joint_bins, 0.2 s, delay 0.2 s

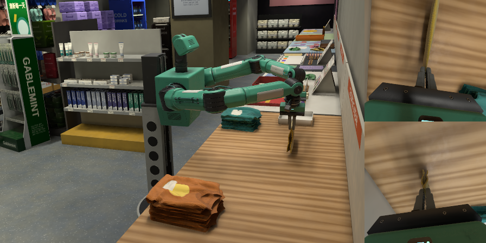R joints 103 41 -97 76 -72 87 -55, 697 -267 149, 0 19 -98, -100 0 0, 5. L joints 105 7 -103 62 -65 79 -39, 697 -45 147, -1 -19 -98, -100 2 1, 4. Torso joints 503. Base. Camera 765 -2019 727, -32 90 -30, 95 32 -5

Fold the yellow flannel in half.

128 128 128 128 128 128 128 16 128 128 128 128 128 128 128 0 128 128 128 128
